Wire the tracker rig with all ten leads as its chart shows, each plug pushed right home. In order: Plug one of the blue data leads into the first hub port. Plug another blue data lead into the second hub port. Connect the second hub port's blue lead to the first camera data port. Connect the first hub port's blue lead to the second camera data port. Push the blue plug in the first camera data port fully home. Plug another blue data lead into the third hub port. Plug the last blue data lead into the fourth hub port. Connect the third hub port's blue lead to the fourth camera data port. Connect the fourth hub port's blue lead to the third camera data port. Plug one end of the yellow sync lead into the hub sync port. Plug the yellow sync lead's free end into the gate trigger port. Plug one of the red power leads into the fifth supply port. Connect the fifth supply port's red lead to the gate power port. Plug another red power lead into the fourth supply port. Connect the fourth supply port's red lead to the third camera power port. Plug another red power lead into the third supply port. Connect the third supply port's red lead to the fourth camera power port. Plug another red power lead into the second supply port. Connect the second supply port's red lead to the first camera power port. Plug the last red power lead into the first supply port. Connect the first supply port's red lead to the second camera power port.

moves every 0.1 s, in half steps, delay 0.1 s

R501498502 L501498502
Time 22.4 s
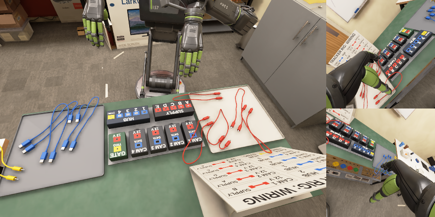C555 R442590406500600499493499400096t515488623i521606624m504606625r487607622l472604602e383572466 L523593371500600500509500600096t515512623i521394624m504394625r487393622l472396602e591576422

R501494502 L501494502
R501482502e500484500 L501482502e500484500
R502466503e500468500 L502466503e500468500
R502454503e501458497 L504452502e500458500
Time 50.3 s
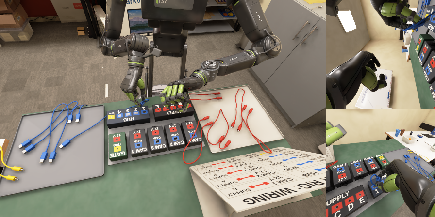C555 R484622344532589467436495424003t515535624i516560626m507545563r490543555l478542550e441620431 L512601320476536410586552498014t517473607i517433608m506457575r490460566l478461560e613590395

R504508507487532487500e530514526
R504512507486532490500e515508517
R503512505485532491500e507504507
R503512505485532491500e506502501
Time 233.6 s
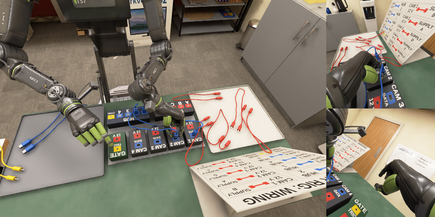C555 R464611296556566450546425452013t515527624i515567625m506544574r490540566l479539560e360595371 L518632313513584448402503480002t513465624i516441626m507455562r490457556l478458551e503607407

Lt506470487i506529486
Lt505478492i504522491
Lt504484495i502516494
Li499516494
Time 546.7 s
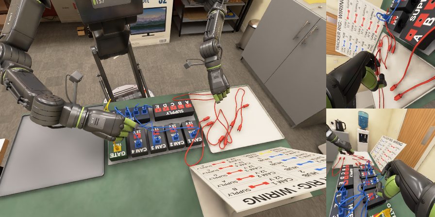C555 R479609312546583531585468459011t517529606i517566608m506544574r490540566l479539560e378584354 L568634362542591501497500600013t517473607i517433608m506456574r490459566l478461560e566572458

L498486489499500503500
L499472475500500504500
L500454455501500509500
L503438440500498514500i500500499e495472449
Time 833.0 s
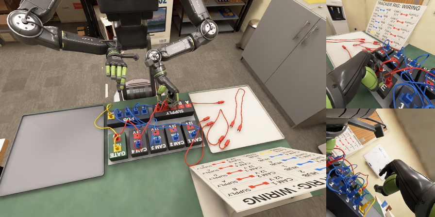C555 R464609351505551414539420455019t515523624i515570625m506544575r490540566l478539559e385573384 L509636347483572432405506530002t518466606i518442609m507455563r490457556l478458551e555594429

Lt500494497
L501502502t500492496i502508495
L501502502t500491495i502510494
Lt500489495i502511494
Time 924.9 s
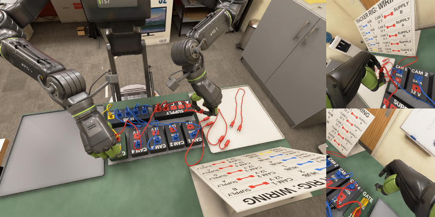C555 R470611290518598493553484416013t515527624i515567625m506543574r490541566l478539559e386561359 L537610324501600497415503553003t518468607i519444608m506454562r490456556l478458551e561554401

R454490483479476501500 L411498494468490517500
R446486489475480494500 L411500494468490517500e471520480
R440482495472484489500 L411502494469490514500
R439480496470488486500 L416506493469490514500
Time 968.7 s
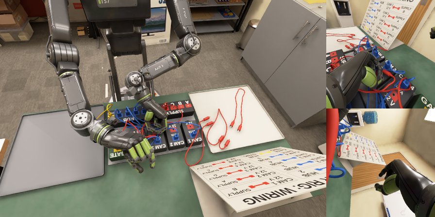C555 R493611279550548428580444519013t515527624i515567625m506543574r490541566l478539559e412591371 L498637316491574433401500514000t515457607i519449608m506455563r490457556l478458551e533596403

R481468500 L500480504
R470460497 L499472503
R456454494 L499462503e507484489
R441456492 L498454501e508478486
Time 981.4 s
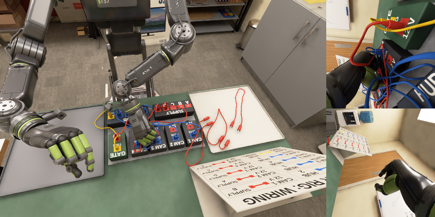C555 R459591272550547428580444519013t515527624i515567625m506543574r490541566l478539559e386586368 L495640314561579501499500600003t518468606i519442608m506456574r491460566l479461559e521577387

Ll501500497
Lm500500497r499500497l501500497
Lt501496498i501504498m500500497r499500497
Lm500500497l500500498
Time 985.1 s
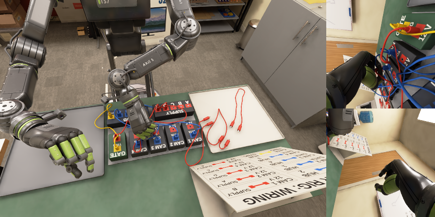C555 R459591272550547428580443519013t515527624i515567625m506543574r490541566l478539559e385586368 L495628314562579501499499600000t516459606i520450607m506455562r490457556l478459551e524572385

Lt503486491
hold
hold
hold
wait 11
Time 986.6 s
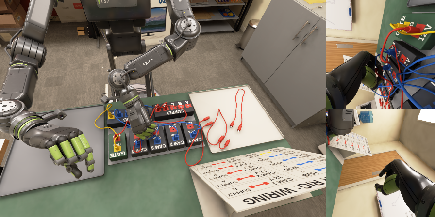C555 R459591272550547428580443519013t515527624i515567625m506543574r490541566l478539559e385586369 L495628314562579501499499600000t516459606i520450608m506455562r490457556l478459551e524572386

hold
hold
hold
hold
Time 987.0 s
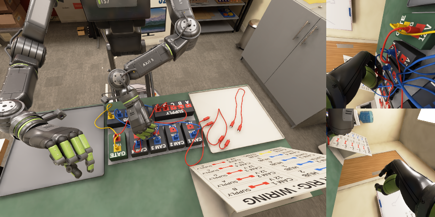C555 R459591272550547428580443519013t515527624i515567625m506543574r490541566l478539559e385586369 L495628314562579501499499600000t516459606i520450608m506455562r490457556l478459551e524572386

hold
hold
hold
hold
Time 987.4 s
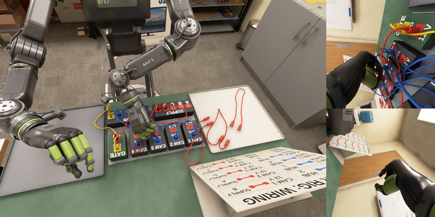C555 R459591272550547428580443519013t515527624i515567625m506543574r490541566l478539559e385586369 L495628314562579501499499600000t516459606i520450608m506455562r490457556l478459551e524572386

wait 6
L499502503498500504500
L499508506497500507500
L500508504499498506500
hold
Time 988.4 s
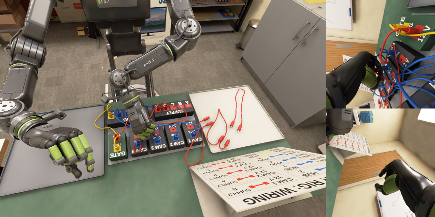C555 R459591272550547428580443519013t515527624i515567625m506543574r490541566l478539559e385586369 L495630315559581501499500600000t516459606i520450608m506455562r490457556l478459551e525573386

hold
hold
hold
hold
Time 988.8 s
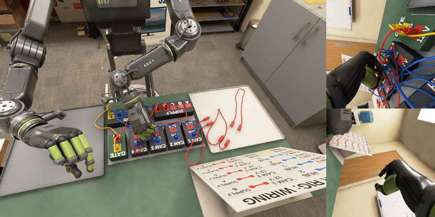C555 R459591272550547428580443519013t515527624i515567625m506543574r490541566l478539559e386586368 L495630314559581501498500600000t516459606i520450608m506455562r490457556l478459551e525573386

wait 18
L500504504498500504500
L500512504496498509500
L500522507495498515500
L501528509494498518500
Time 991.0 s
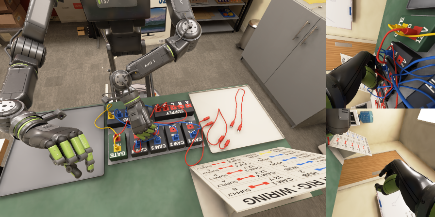C555 R459591272550547428580443519013t515527624i515567625m506543574r490541566l478539559e386586368 L494632315555583500497502600000t516459606i520450608m506455562r490457556l478459551e527575387

L500528507495498515500
L500522504496500509500
L500516504
L499508503
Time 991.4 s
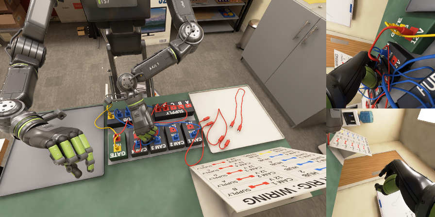C555 R459591272550547428580444519013t515527624i515567625m506543574r490541566l478539559e386586368 L494639316547588498496505600000t516459606i520450608m506455562r490457556l478459551e529579389

L501502502
hold
hold
Lt503487492i502512491m500500501
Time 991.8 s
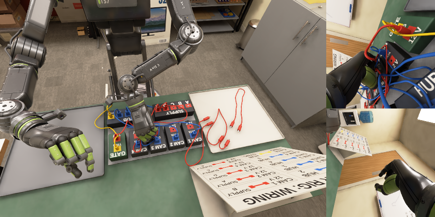C555 R459591272550547428580443519013t515527624i515567625m506543574r490541566l478539559e386586368 L494639316547588498496505600000t516459606i520450608m506455562r490457556l478459551e529579389

Lt502496498i501503496m500500503r500501502l501500501
Lt500510500i498487500m500501508r500502506l501502505
Lt500518499i497477500m500500508r500501506l501503506
Lt499520501i496476501m500500507r500501504l501502507
Lt500518501i497484500m500500508r500500502l500500504
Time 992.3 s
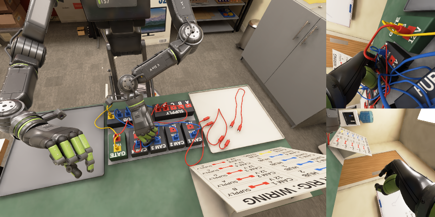C555 R459591272550547428580443519013t515527624i515567625m506543574r490541566l478539559e386586368 L494639316547588498496505600004t517467606i519439607m506456569r490459561l479461555e529579390

Lt500512500i499495500m500500507r500500502l500499503
Lt500506500r500500502
Lt500499500i500502500r500500502l500500501
Lt500497499
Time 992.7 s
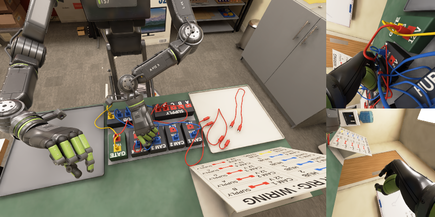C555 R459591272550547428580443519013t515527624i515567625m506543574r490541566l478539559e386586368 L494639316547588498496505600029t517484607i516424608m506456577r490459564l478461559e529579390

Lr500501501
Lt500498500m500500499r500501501
Li500501500
Lt499505503i499495503m500500499r500500501
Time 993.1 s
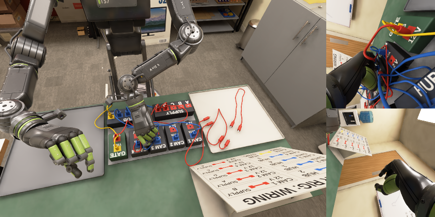C555 R459591272550547428580443519013t515527624i515567625m506543574r490541566l478539559e386586368 L494639316547588498496505600026t517481606i516425608m506456577r490460565l478461560e529579390

L501496502t499506503i499494503m500500499
L500492500i499494503
L501488497i499498501m500500499
L500484496m500500499
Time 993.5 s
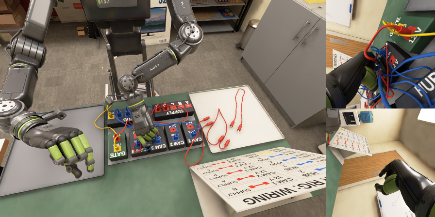C555 R459591272550547428580443519013t515527624i515567625m506543574r490541566l478539559e386586368 L494639315547588498496505600033t516486609i515420611m506456575r490460566l478461560e528579389

L500480493i500501499
L500478493
L502476492
L501474490
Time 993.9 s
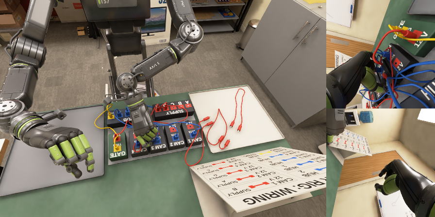C555 R459591272550547428580443519013t515527624i515567625m506543574r490541566l478539559e386586368 L494635313547588498496505600034t516487609i515420610m506456574r490460566l478461560e528577388

L502466492
L501460494
L502454496e504474491
L503454498e504472491
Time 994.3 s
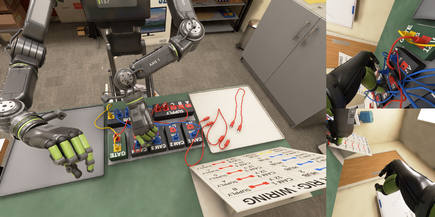C555 R459591272550547428580443519013t515527624i515567625m506543574r490541566l478539559e386586368 L494629311547588498496505600033t516487609i515420610m506456574r490460566l478461560e528574387

L502462499
L500476500
L501488502
hold
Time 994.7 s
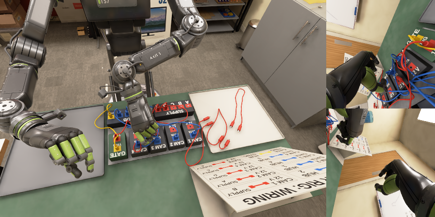C555 R459591272550547428580444519013t515527624i515567625m506543574r490541566l478539559e385586368 L494621311547588498496505600034t516487609i515420610m506456574r490460566l478461560e529570386

hold
Lt500499499i500501498
L501500506500504500500t502488497i502511497
L504504510501512502500i502511498
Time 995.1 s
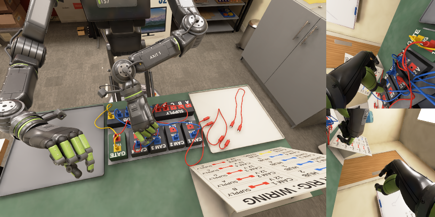C555 R459591272550547428580443519013t515527624i515567625m506543574r490541566l478539559e386586369 L494621310547588498497505600032t516486609i516421609m506456574r490460566l478461560e529569386

L504508514502520503500t501489498i501510499
L506510517502528503500t500493499i500505500
L508510521504532502500t499504499i500501499
L508512521504534502500t500503499i501503498m500500497r500500498l501500498
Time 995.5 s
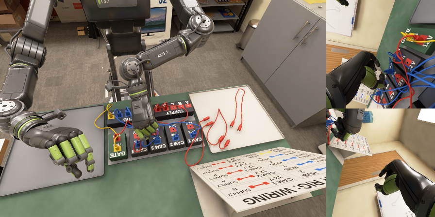C555 R459591272550547428580443519013t515527624i515567625m506543574r490541566l478539559e386586369 L494623313545589491514503599013t517473606i517433608m506457574r490460566l478461560e536570389

L507512519504534502500t500501500i500502500m500500501r500501500l501500500
L507512519504532502500m500500501r500500501
L508516516504526502500t501496500r500500501l500500501
L506520513504520502500t500499500i500501500e518498510
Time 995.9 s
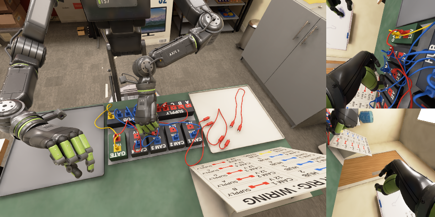C555 R459591272550547428580444519013t515527624i515567625m506543574r490541566l478539559e386586368 L496627317540590482539500592014t517474606i517434608m506457574r490460566l479461560e547571395

L503522508501512502500t500497499i500504499m500500498r500500498l500500498
L500522504t500499500i500501500m500499500r500500499l500500499
L502528503t500497499i500503499m500500499r500500499l500500499
L501524502t500500501i499498501m500500501r500500501l500500501
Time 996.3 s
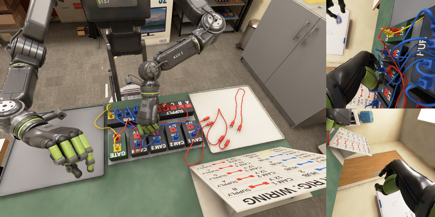C555 R459591272550547428580444519013t515527624i515567625m506543574r490541566l478539559e386586368 L496632318538590481544500590011t517472606i518436607m506456573r490460565l479461558e548572396

L499518503i500498500
L499510503
L500504500i500499500
hold
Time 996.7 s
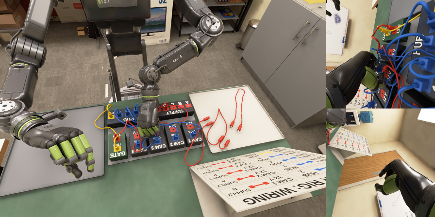C555 R459591272550547428580444519013t515527624i515567625m506543574r490541566l478539559e386586369 L496635318538590481544500590011t517472607i518434607m506457574r490460566l479461559e547574396

L499498503
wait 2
L501500502
L500504500
L498508501
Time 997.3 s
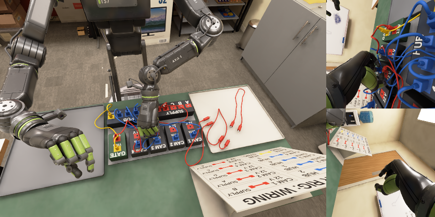C555 R459591272550547428580444519013t515527624i515567625m506543574r490541566l478539559e386586368 L496636318538590481544500590011t517472607i518434608m506457574r490460566l479461559e547574396

L498512501
L497514499
L497514499
L498510501
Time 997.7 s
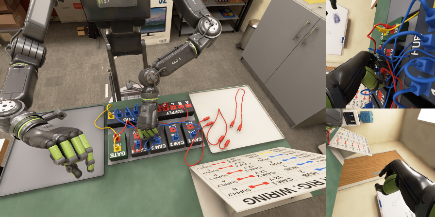C555 R459591272550547428580444519013t515527624i515567625m506543574r490541566l478539559e386586368 L495639317538590481544500590011t517472607i518434608m506457574r490460566l479461559e545576396

L501504502
L501502502
hold
hold
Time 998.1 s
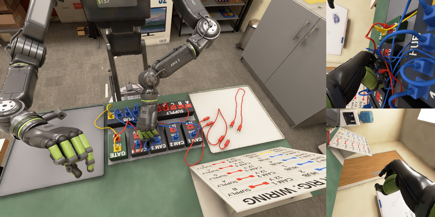C555 R459591272550547428580444519013t515527624i515567625m506543574r490541566l478539559e386586368 L495640317538590481544500590012t517472607i518434608m506457574r490460566l479461559e545577396

L499500503500504496500m500500501
L500498504498506489500
L500496504494510483500
L500496504491514477500
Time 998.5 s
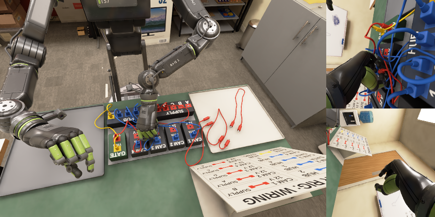C555 R459591272550547428580444519013t515527624i515567625m506543574r490541566l478539559e386586368 L495640317541589479546499589011t517472607i518434608m506457575r490460566l479461559e545577396

L499498506489516474500
L499500506489514474500e491496494
L500502504491510482500
L501502502494506490500
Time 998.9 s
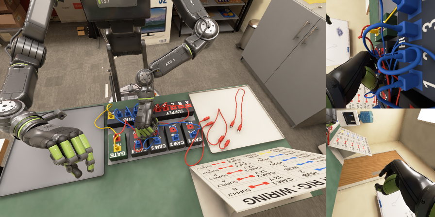C555 R459591272550547428580444519013t515527624i515567625m506543574r490541566l478539559e386586368 L496640317554578468555497583012t517472607i518434608m506457575r490460566l479461559e544576395

L499504503497504495500
hold
L502500503
hold
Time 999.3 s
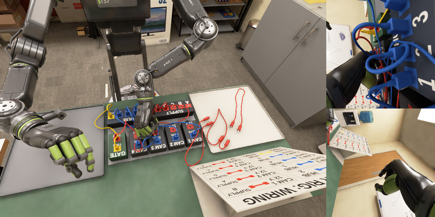C555 R459591272550547428580444519013t515527624i515567625m506543574r490541566l478539559e386586368 L496640317556574463558496582011t517472607i517434608m506457575r490460566l479461559e543577395

hold
hold
L503500501
hold
L503500501
hold
L503500501
Li500500501
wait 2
Lt500495500i500505501
hold
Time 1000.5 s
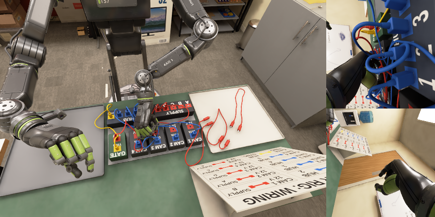C555 R459591272550547428580444519013t515527624i515567625m506543574r490541566l478539559e386586368 L496640317556574463558497581011t517472607i518435608m506457575r490460566l479461559e543577395

Li501505500
L504502502i501505500
Lt501498500i501505500
Lt500498500i500505500
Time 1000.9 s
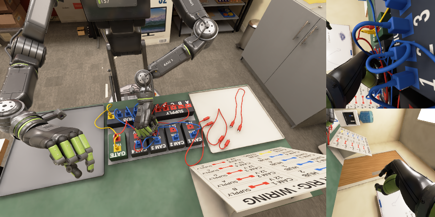C555 R459591272550547428580443519013t515527624i515567625m506543574r490541566l478539559e386586368 L496640317556574463558497581004t517467607i518440608m506457575r490460566l479461559e543577395

Lt500500499i500502499m500500499
Lt500497498i500504498m500500497r500500498l500500499
Lt501495497i501506497r500500497l501500497
Lm500500497
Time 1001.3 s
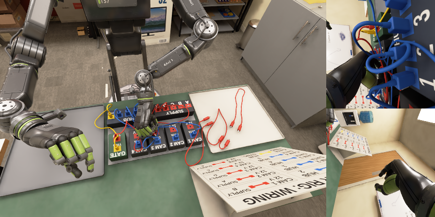C555 R459591272550547428580443519013t515527624i515567625m506543574r490541566l478539559e386586368 L496640317556574463558497582003t517467606i518442608m506457574r490460566l479461559e543577395

Li501505498m500500497r500500497l501499497
Lm500500497r500500497l501500498
Lm500500497l500500498
Lm500500497r500500497l500500498
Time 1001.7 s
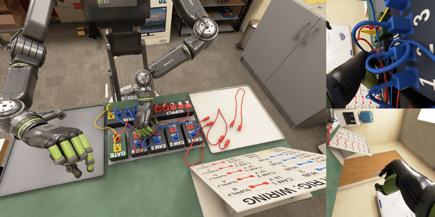C555 R459591272550547428580443519013t515527624i515567625m506543574r490541566l478539559e386586368 L496640317556574463558497582002t518466606i518442608m506456570r490460562l479460556e543577395

hold
Lm500500497r500499497l500499498
Lt500495498i501507497m500500497l500499498
L502500503t500493497i501509496
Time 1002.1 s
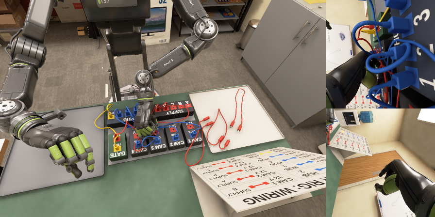C555 R459591272550547428580444519013t515527624i515567625m506543574r490541566l478539559e386586368 L496640317556574463558497582002t518466606i518442608m506456566r491460558l479460553e543577395

L504496502t501492497i502509496m500499498r499499499l500499499
L504492502l500499499
L501486502t500493497m500499499r499499499
L499480503t500495498i501506497m500499499r500499499
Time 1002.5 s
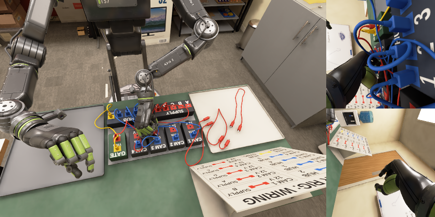C555 R459591272550547428580444519013t515527624i515567625m506543574r490541566l478539559e386586368 L496639317556574464558496582002t518466606i519443608m506455564r490459557l478458551e544576395

L501474502t500496499i500505498r500498499
L501470502m500500501r500499500
L500470500l500500501
L498472501r500500501
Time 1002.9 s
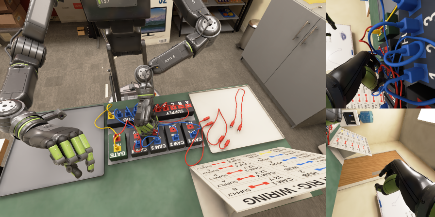C555 R459591272550547428580444519013t515527624i515567625m506543574r490541566l478539559e386586369 L496634317556574463558496582002t518466607i518443609m506455564r490457556l478458551e545574395

L499474503
L501478502
L501486502
L501492502
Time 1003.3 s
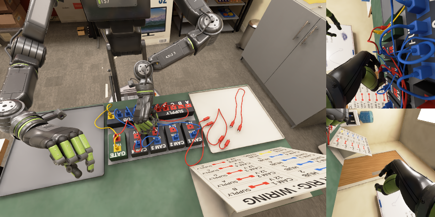C555 R459591272550547428580444519013t515527624i515567625m506543574r490541566l478539559e386586368 L496630317556574463558496582002t518466607i518443609m506455564r490457557l478458552e546572394

hold
hold
L501496502
L502488499502496503500t500494497i501506496
L503478493505490509500m500500499r500500499l501500499e496482490
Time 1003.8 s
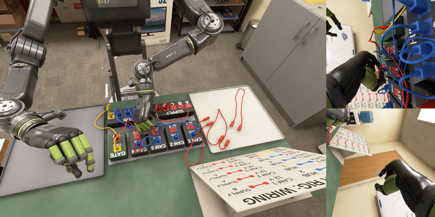C555 R459591272550547428580444519013t515527624i515567625m506543574r490541566l478539559e386586369 L496629317556574464557496582002t518466607i518443609m506455564r490457557l478458552e546571394

L504462488511484514500
L505452485513478518500
L504456488514474522500r500499499
L504470491512474523500
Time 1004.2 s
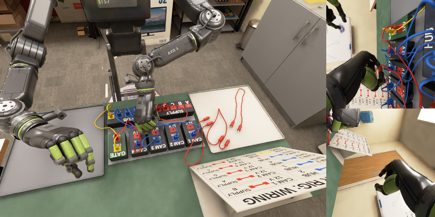C555 R459591272550547428580444519013t515527624i515567625m506543574r490541566l478539559e386586368 L497622314552582475548496587002t518466606i518443608m506455563r490458556l479458551e545567392

L506482491510474524500
L507492496510474524500
L506496499508474524500
L504496500508474524500
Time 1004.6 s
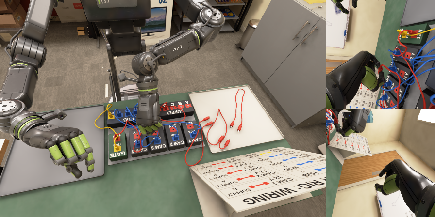C555 R459591272550547428580444519013t515527624i515567625m506543574r490541566l478539559e385586368 L498619313538592494529495596002t518466606i518443608m506455563r490457556l479458551e544566391

L504498500506472522500
L504498502503470520500
L503496505500468519500
L503496505500468519500e498504501
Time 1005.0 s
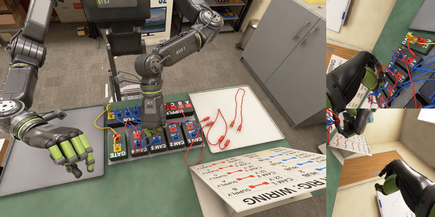C555 R459591272550547428580444519013t515527624i515567625m506543574r490541566l478539559e385586368 L498619313524597503511494599002t518466606i518443608m506455563r490457556l479458551e543568391

L503498505500470519500
L506498506500470519500
L506498506498468520500
L503496505497468518500
